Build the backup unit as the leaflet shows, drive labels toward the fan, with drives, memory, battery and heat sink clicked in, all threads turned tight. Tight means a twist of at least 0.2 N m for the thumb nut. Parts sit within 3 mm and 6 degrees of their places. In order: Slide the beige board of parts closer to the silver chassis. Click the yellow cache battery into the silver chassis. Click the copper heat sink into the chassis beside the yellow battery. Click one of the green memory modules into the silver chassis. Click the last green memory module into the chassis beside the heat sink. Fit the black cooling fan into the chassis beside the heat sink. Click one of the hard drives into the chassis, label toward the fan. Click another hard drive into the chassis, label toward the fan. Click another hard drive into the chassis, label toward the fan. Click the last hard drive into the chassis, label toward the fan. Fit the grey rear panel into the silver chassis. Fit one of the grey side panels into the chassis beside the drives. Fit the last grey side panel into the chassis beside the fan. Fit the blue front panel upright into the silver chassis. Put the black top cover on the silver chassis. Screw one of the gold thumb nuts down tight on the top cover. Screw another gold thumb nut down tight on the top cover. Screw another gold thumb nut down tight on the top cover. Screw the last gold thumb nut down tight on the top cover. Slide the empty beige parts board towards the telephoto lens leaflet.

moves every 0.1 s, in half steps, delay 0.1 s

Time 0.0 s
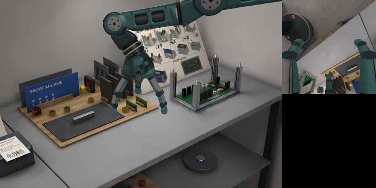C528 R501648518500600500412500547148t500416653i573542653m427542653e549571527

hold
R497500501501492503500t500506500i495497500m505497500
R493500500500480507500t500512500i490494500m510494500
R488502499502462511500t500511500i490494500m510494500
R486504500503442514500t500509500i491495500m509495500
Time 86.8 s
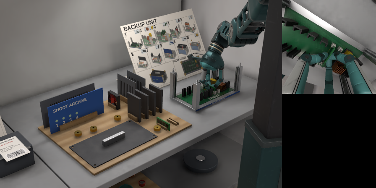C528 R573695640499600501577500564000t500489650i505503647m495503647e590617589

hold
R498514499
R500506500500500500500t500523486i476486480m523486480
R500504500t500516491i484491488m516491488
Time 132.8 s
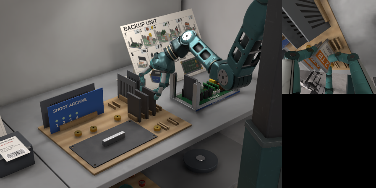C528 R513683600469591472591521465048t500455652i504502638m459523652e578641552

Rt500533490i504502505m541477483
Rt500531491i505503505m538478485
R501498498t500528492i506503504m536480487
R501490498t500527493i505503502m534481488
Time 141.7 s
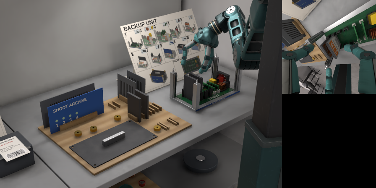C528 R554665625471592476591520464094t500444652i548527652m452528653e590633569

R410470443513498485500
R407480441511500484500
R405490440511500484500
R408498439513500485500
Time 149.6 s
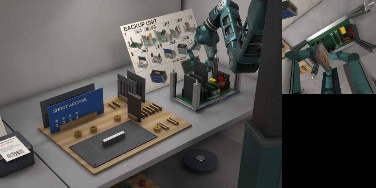C528 R566667634501600499594499467052t500455652i510506644m459524652e588634568

Rm537482487
Rm537482487
R500504500m537483487
R500510500m536483487
R500514500m536483487
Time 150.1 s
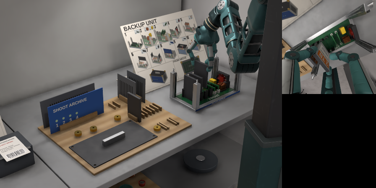C528 R566667634501600499594499467052t500455652i509505644m459524652e588634568

R500514500m536483487
R498514499m536483487
R498514499m536483487
Ri501500500m537483487
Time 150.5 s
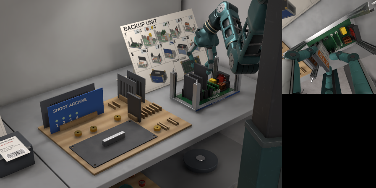C528 R566670634501600499594499467052t500455652i509505644m459524652e588635567

Rm537483487
Rm537483487
Rm537483487
R500502500m537483487
R501512498m537483487
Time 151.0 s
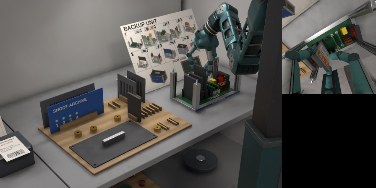C528 R565671634501600499594499467052t500455652i510506644m459524652e588635567

R501522498i499500500m537483487
R501526498m537483487
R500524500m537483487
R501520498m537483487
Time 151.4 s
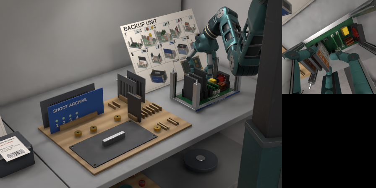C528 R566675634501600499594499467052t500455652i509505644m459524652e588636566

R501518498m537483487
R501518498m537484487
R498518499m537484487
R499522497m537484487
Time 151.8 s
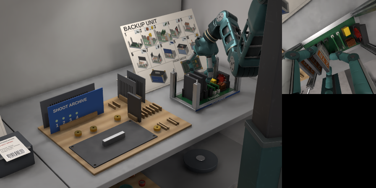C528 R566678634500600500594500467052t500455652i509505644m459524652e588636565

R499526497i501500500m537484487
R501526498m537484488
hold
hold
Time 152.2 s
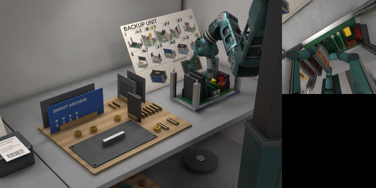C528 R566679634499600500594501467052t500456652i510506644m459524652e588636565

hold
R501512498501500498500
R500504500t500521495i499500500m528484493
R500504500500500500500t500507499m510494499
Rt500499500i501500500m500500501
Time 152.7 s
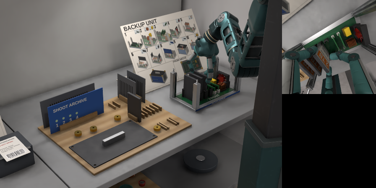C528 R566679634499600500594501467052t500456652i510505644m459524652e589636565

Rt500499500i502501500m499500500
Rt500499500m499500500
Rt500498500i503502501m499501500
Rt500495500i508505503m496502500
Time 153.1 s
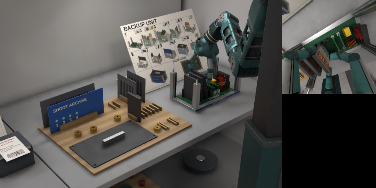C528 R566679634499600500594501467057t500453652i511506644m456525652e589637564

Rt500488500i522513507m491505500
Rt500491500i528516507
Rt500496500i526515505m496502500
Rt500503500m501499500
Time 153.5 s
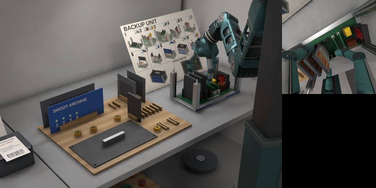C528 R566680634499600500594501467082t500443652i529517650m450529653e589637564

Ri509505501m504498500
R500496500m504497500
R500484500
R500470500t500498500i503502500m501500500
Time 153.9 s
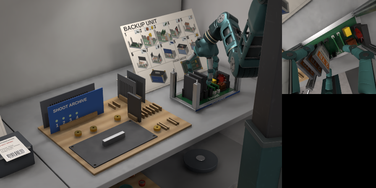C528 R566679634499600500594501467092t500446652i545526652m451528652e589637564

R497454498
R492446494
R473444483
R453452470
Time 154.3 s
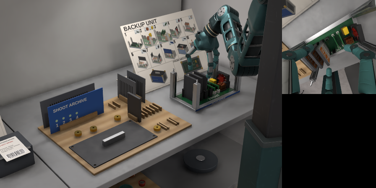C528 R564670633499600500594501467094t500444652i548528652m453527652e588636566

R431460455
R418466443
R409474438
R408482436
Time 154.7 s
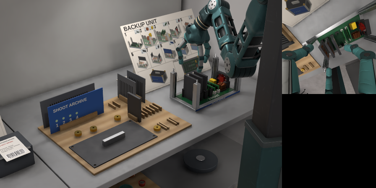C528 R552662625499600500594501467094t500444652i548528652m453527652e583637563

R408488436
R406492435500500500500
R406496435
R405500437500498500500
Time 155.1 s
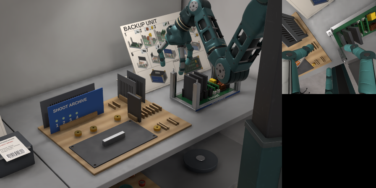C528 R534659612499600500594501467094t500444652i548528652m453527652e575638557

R408504436
R407510438
R413518440500500500500
R419524444
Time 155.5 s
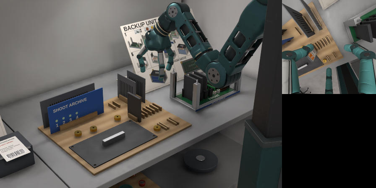C528 R514660599500600500595500468094t500444652i548528652m453527652e568639551

R436530456
R454536468
R477536484
R490528493
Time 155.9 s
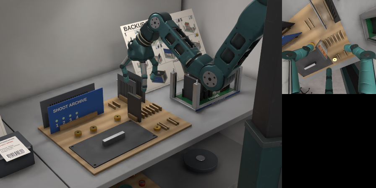C528 R500667589500600500595500468094t500444652i548528652m452527652e563639546

R498516499
hold
hold
hold
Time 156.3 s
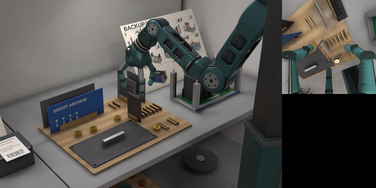C528 R499670588500600500595500468094t500444652i548528652m452527652e564639545

R503512499500498500500
R503524499
R503536499
R503540499t500501500i499500500
R501536498t500505500i494497500m506497500
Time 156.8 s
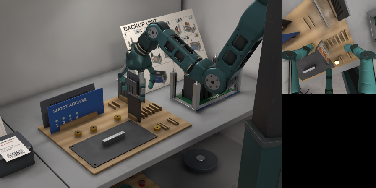C528 R500674588500600500595500469094t500444652i548528652m452527652e565640544

R500526500t500502500i499499500m501499500
R499512502t500506500i493496500m507496500
Rt500499500i502501500m498501500
R500500500
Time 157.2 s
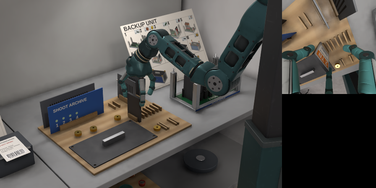C528 R500680588500600500595500469085t500449652i543525652m457525653e566641543

Rt500503500i498499500m502499500
Rt500510500i491495500m509495500
Rt500512500i490494500m510494500
Rt500504500i498499500m502499500
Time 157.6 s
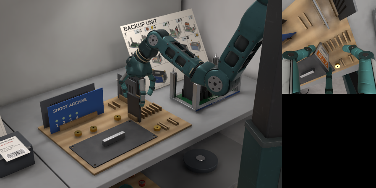C528 R500680588500600500595500469081t500451652i542524652m458525653e566641543

Rt500511498i489493497m515491497
Rt500523494i475486491m530483490
Rt500531490i466480484m540477482
Rt500531490i475486488m539478483
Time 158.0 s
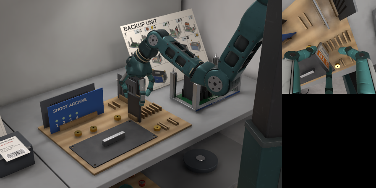C528 R500680588500600500595500469068t500454652i528516650m459524653e566641543

Rt500535488i485491492m543476480
Ri496498501m542476481
Ri501500503
R500498500t500532490i504503504m540477483
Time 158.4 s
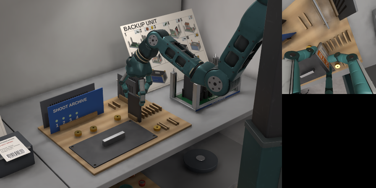C528 R500680588500600500595500469047t500455652i503502638m460523652e567641543

R500488500t500530491i505503503m537479485
R500478500t500528492i505503503m535480487
R500468500m535481488
R500464500m535480487
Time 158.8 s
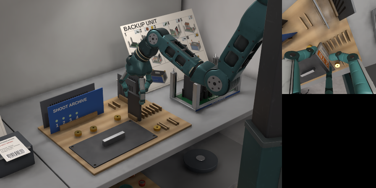C528 R500678588500600500595500469051t500455652i508505643m460523652e566640544

R500466500t500529492i499500499m537480486
R500476500
hold
hold
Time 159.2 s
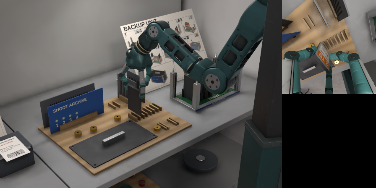C528 R500671588500600501595500469052t500455652i509505643m459523652e564640545

hold
R505484503
R512468508
R526448518
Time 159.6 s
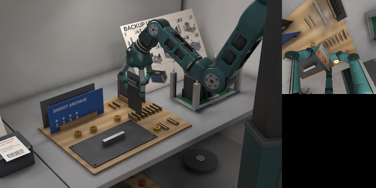C528 R500669589500600500595500469052t500455652i509505643m459523652e564639545

R541436528
R558424540
R564422544m537480486
R570422550498502499500m537480486
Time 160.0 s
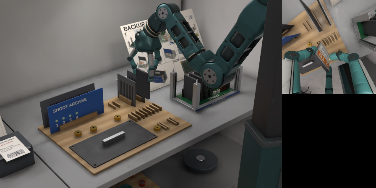C528 R511654596499600501595501469051t500455652i509505643m459523652e564637552

R571426552m537480486
R569434548m537480486
R561442545500500500500m537480486
R549446548502502504500m537480486
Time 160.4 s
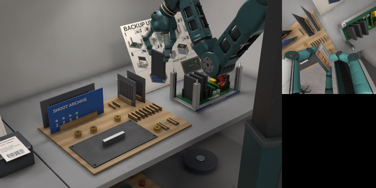C528 R523642605500600500595500468051t500455652i509505643m459523652e565633561

R541446557506504509500m537480486
R542444566509504511500m537480486
R552442572509506511500m537480486
R566448577509506508500m538481486
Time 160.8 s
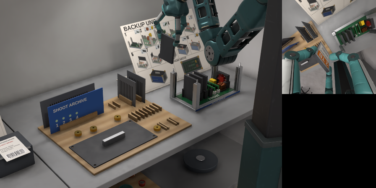C528 R532631617493600505594508466051t500455652i509505643m459523652e569628571

R574460575507504507500m538481486
R582480568503502502500m538481486
R584498558501502498500m538481486
R583522545499502494500m538481486
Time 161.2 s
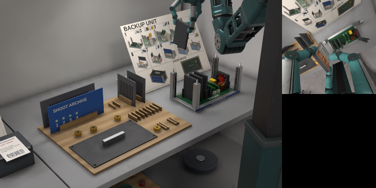C528 R550624634490599509592512464051t500455652i509505643m459523652e580622583

R579542533496500492500m538481486
R572564518491496489500m538481486
R563576507489494488500m538481486
R547580498491496489500m538481486
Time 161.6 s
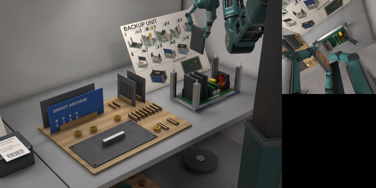C528 R565636638497600503594504465051t500455652i509505643m459523652e587624582

R536580498493496493500m538481486
R522586500m538481486
R517594504m538481486
R509588504m538481486
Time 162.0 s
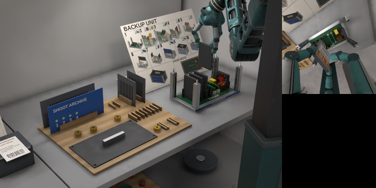C528 R571654638500600499594500467051t500455652i509505643m459523652e590629576

R503572502m538481486
R500550500m538481486
R500534500m538481486
R500516500m538481486
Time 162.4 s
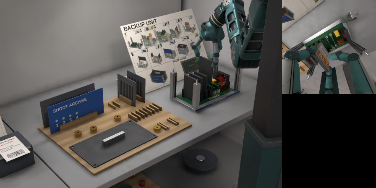C528 R571666639500600500594500467051t500455652i509505643m459523652e590632572

Rm538482486
Rm538482486
Rm538482486
R500500500m538482486
R500506500m538482486
R500510500498500499500m538482486
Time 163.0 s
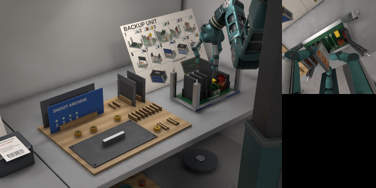C528 R571667639500600500594500467051t500455652i509505643m459523652e590632571

R501514498m538482486
R500514500m538482486
R498514499m538482486
R500510500m538482486
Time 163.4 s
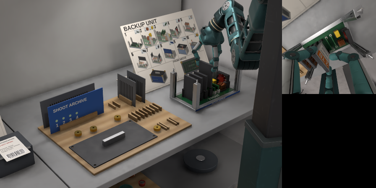C528 R571670639501600499594499467051t500455652i509505643m459523652e590633571

R500506500m538482486
R500502500m538482486
Rm538482486
Rm539482486
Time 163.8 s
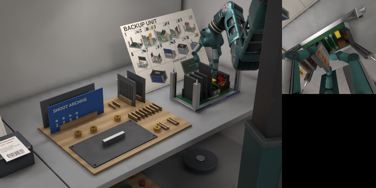C528 R571671639501600499594499467051t500455652i509505643m459523652e590633570

R500502500m539482486
R501512498m539482486
R501522498m539482486
R499526497m539483486
R499524497m539483486
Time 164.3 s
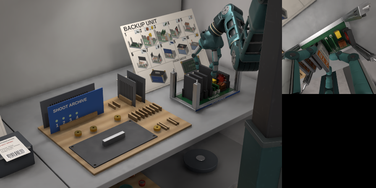C528 R571674639501600499594499467051t500455652i509505643m459523652e590633570

R499522497m539483486
R501518498m539483486
R501518498m539483486
R501518498m539483485
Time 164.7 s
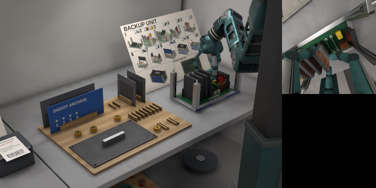C528 R571678638501600499594499467051t500455652i509505643m459523652e590634568

R501520498m539483486
R501526498m539483486
Rm539483486
hold
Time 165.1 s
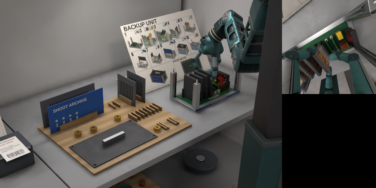C528 R571679638499600500594501467051t500455652i509505643m460523652e591634568

hold
R501512498499500497500
R500504500500500500500t500523495m528484492
R500504500t500508499m510494499
Rt500499500m500500501
